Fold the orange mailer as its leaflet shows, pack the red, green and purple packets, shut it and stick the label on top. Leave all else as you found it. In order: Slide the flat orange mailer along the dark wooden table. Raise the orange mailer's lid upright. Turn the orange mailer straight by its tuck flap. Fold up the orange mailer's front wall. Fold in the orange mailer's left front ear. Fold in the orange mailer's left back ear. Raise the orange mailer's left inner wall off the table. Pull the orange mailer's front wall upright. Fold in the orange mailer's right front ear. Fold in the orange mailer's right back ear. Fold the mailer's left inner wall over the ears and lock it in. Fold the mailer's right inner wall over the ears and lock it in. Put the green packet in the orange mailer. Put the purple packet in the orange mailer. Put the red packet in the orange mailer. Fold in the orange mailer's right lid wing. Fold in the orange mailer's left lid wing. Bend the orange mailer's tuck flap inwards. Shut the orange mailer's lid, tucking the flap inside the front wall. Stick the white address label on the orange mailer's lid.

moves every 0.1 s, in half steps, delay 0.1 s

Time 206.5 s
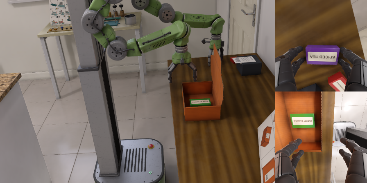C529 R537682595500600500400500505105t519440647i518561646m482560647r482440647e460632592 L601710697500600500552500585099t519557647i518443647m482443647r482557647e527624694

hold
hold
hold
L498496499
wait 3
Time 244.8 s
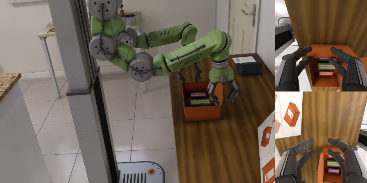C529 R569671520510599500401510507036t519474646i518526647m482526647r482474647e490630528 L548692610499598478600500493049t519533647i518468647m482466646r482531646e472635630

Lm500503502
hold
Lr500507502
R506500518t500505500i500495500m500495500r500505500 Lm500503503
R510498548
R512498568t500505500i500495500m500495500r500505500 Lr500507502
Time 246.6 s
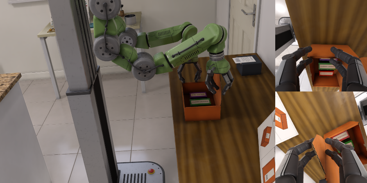C529 R569670539511599500420509560024t519479648i518518647m482519647r482481647e490633534 L548692610498598478600500493049t519533647i518468647m482467647r482532646e472635630

R493500503504536500500t500503499
R493500503504536500500t500504498m500499499
R494500506504536500500 Lr500510502
R495500509504536500500t500505498
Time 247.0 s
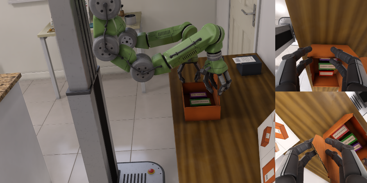C529 R567670539511599499438507578023t518479648i518518647m482520647r482481647e489634534 L548692610499598478600500493049t519533647i518468647m482467647r482532646e472635630

R495498509504536500500t500505498m500498499
R496498507504536500500t500506498m500497499
R498498508504536500500
R499500509504536500500t500506498 Lm500501502
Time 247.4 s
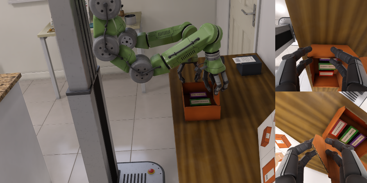C529 R566670541511599500460505592023t518480647i518518647m482519647r482481647e488635534 L548692610499598478600500493049t519533647i518468647m482467647r482533647e472635630

R496500510503536502500t500506498
R485502517504532498500t500506498m500497499
R468506530502524492500m500497499 Lr500510502
R462510531501516491500m500499500
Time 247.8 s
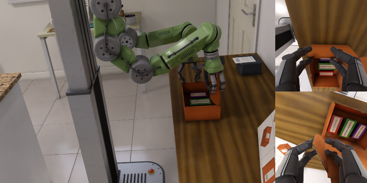C529 R564670543512599500483502598021t518482646i518518647m482517646r482481647e484637534 L548692610499598478600500493049t519533647i518468647m482467647r482532647e472635630

R477506519t500505499m500501501 Lm500501501
R494502506501502498500 Lr500511501
R503500499
Rt500503499
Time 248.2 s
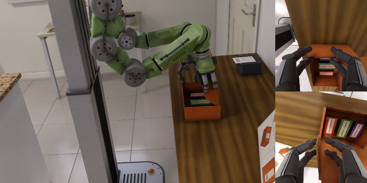C529 R560671546516599499488503599019t518484646i518518647m482518647r482481647e480639534 L548692610499598478600500493049t519533647i518468647m482467646r482533647e472635630

Rt500502499
R497502505498498499500t500496500i500505500m500505500r500496500
R485502509498496496500t500488500i500510500m500511500r500490500
R478504517499494495500t500486500i500510500
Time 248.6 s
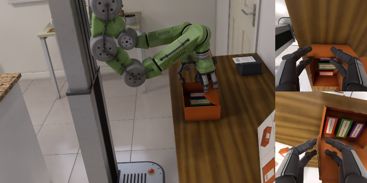C529 R559671547517599499487503599023t518481646i518520647m482520647r482480647e478639534 L548692610499598478600500493049t519533647i518468647m482467646r482533646e472635630

R476508523499494495500t500489499
R482512533498494492500t500494499
R488518542499494490500r500500499 Lm500500502r500510502
R501528548498492487500t500502500i500495499m500494499r500509498
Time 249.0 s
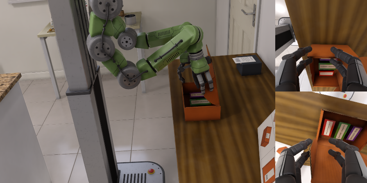C529 R555672552522597498483506598046t518467646i518529647m482529647r482467647e472641534 L548692610499598478600500493049t519533647i518468647m482467646r482533646e472635630

R515540552498490485500t500511499i500484496m500483496r500522495
R534542549496488479500t500521495i500471490m500471489r500535489
R549536539494488475500t500523493i500470487m500470486r500537485
R554524526495490474500t500493503i500515504m500515504r500488503
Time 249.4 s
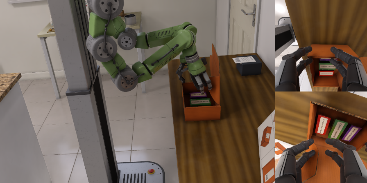C529 R558680561534594498477511597011t518482643i518509641m482508641r482488642e470644534 L548692610499598478600499493049t519533647i518468647m482468646r482533646e472635630

R554514512497494477500t500485505i500525508
R540508503499498486500 Lm500499503
R523502497500500493500r500483504
Rm500504500r500482503
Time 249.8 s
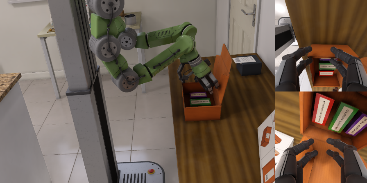C529 R567682564546589497475516596039t518472646i518527646m482526647r482482644e471644535 L547692610499598478600500493049t519533647i518468647m482468647r482534647e472635630

Rr500480503
Rr500478503 Lr500508502
Rr500477503 Lm500498502
Rr500476503 Lr500505501
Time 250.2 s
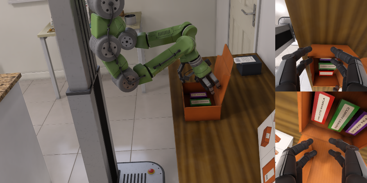C529 R568682565547588498475516596041t518471647i518528646m482529647r482479645e471644535 L548692610499597478600500493049t519533647i518468647m482468647r482537647e472635630

Rr500476503 Lm500497501r500504501
Rr500475502 Lr500503500
R491494488500502504500t500496500i500504500m500504500r500470501 Lm500496501r500502500
R459486482500500516500r500468501 Lr500501500
